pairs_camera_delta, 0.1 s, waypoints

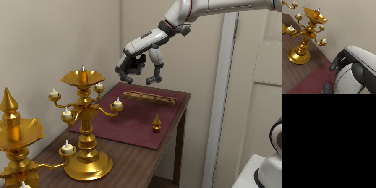R -7 -33 1036, -7 93 37, -100 -4 -7, 24, tips 24 35 155, 24 98 156, 9 61 105, -14 57 94, -30 55 84. Base. Camera 1345, 2 -91 -42

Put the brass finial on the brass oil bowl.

position x=+45 y=+22 z=+28 rotation rx=+1.6 ry=-1.7 rz=-2.3 grip=+1 thumb thumb_x=+0 thumb_y=+0 thumb_z=-1 index index_x=+0 index_y=+0 index_z=+0 middle middle_x=+0 middle_y=+0 middle_z=+0 ring ring_x=+0 ring_y=+0 ring_z=+0 little little_x=+0 little_y=+0 little_z=+0 | base forward=+0 left=+0 turn_left=+0.0
